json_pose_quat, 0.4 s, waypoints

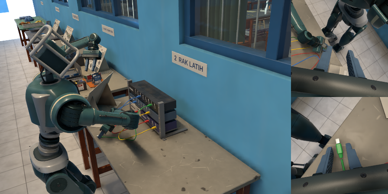R 290 140 798, -40 42 -81, 73 69 -1, 29. L 320 247 1215, -46 -45 -76, -70 71 1, 34. Base. Camera -214 -1354 1742, 45 79 -41, 85 -52 -7
{"right": {"position": [0.290, 0.140, 0.798], "rotation": [0.282, -0.378, -0.874, -0.119], "gripper": 0.029}, "left": {"position": [0.320, 0.247, 1.215], "rotation": [0.319, 0.357, -0.869, 0.127], "gripper": 0.034}, "base": [0.000, 0.000, 0.000]}

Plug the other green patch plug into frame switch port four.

{"right": {"position": [0.289, 0.140, 0.795], "gripper": 0.000}}
